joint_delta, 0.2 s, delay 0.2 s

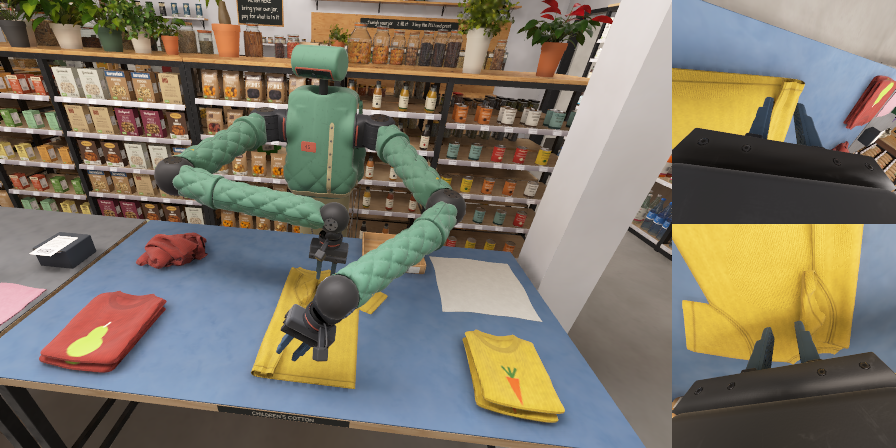R joints 85 18 -95 102 -97 89 -95, 688 99 85, -1 -9 -100, 0 -100 9, 30. L joints 78 26 -83 67 103 -69 35, 980 48 88, 0 -50 -86, 0 -86 50, 30. Torso joints 651. Base. Camera 1469 174 711, -87 -6 -49, -9 99 5

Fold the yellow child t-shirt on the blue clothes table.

R500508499501499499493500 L504506493503502498499500 T502 B500500500
